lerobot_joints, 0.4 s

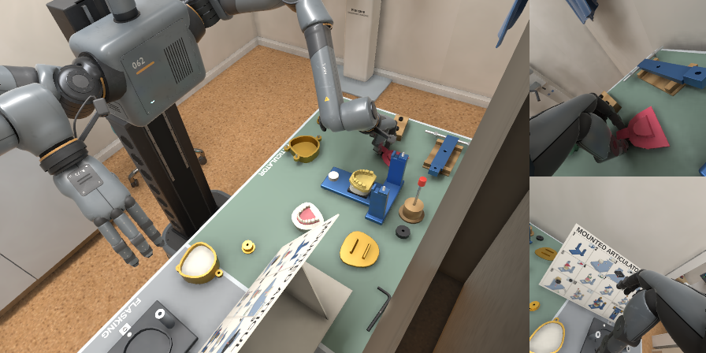R joints 44 131 -39 114 -67 53 -159, 469 -379 309, -1 0 -100, 98 -17 -1, 96, tips 17 -13 122, 29 106 123, 6 107 125, -18 107 121. L joints 97 41 -124 82 85 -76 145, 648 264 18, 1 3 -100, -11 -99 -3, 7, tips 17 -30 124, 25 -62 125, 6 -44 75, -13 -40 67. Torso joints 661. Base. Camera 889 -471 766, -47 47 -75, 80 59 -14
{"right_j1.pos": 44.1, "right_j2.pos": 131.4, "right_j3.pos": -39.4, "right_j4.pos": 113.7, "right_j5.pos": -66.9, "right_j6.pos": 52.8, "right_j7.pos": -158.6, "right_grip.pos": 100, "right_thumb_x.pos": 16.9, "right_thumb_y.pos": -12.7, "right_thumb_z.pos": 121.9, "right_index_x.pos": 29.1, "right_index_y.pos": 106.0, "right_index_z.pos": 123.5, "right_middle_x.pos": 5.6, "right_middle_y.pos": 107.0, "right_middle_z.pos": 124.6, "right_ring_x.pos": -18.0, "right_ring_y.pos": 106.8, "right_ring_z.pos": 121.1, "left_j1.pos": 96.5, "left_j2.pos": 40.7, "left_j3.pos": -123.6, "left_j4.pos": 82.4, "left_j5.pos": 85.0, "left_j6.pos": -76.1, "left_j7.pos": 144.7, "left_grip.pos": 7, "left_thumb_x.pos": 16.8, "left_thumb_y.pos": -30.0, "left_thumb_z.pos": 123.5, "left_index_x.pos": 24.8, "left_index_y.pos": -61.8, "left_index_z.pos": 124.8, "left_middle_x.pos": 5.6, "left_middle_y.pos": -44.1, "left_middle_z.pos": 75.3, "left_ring_x.pos": -13.1, "left_ring_y.pos": -40.0, "left_ring_z.pos": 66.5, "t1.pos": 661.4, "forward.pos": 0.0, "left.pos": 0.0, "turn_left.pos": 0.0}

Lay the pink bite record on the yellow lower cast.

{"right_j1.pos": 44.3, "right_j2.pos": 131.6, "right_j3.pos": -39.6, "right_j4.pos": 113.8, "right_j5.pos": -66.8, "right_j6.pos": 52.6, "right_j7.pos": -158.6, "right_grip.pos": 100, "right_thumb_x.pos": 16.8, "right_thumb_y.pos": -12.7, "right_thumb_z.pos": 121.9, "right_index_x.pos": 29.1, "right_index_y.pos": 105.9, "right_index_z.pos": 123.5, "right_middle_x.pos": 5.6, "right_middle_y.pos": 107.0, "right_middle_z.pos": 124.6, "right_ring_x.pos": -18.0, "right_ring_y.pos": 106.8, "right_ring_z.pos": 121.1, "left_j1.pos": 100.3, "left_j2.pos": 43.5, "left_j3.pos": -122.7, "left_j4.pos": 85.4, "left_j5.pos": 86.4, "left_j6.pos": -78.8, "left_j7.pos": 143.5, "left_grip.pos": 0, "left_thumb_x.pos": 18.0, "left_thumb_y.pos": -42.1, "left_thumb_z.pos": 120.4, "left_index_x.pos": 23.8, "left_index_y.pos": -49.7, "left_index_z.pos": 120.7, "left_middle_x.pos": 5.6, "left_middle_y.pos": -44.1, "left_middle_z.pos": 72.3, "left_ring_x.pos": -13.1, "left_ring_y.pos": -40.5, "left_ring_z.pos": 64.0, "t1.pos": 661.7, "forward.pos": 0.2, "left.pos": 0.0, "turn_left.pos": 0.0}
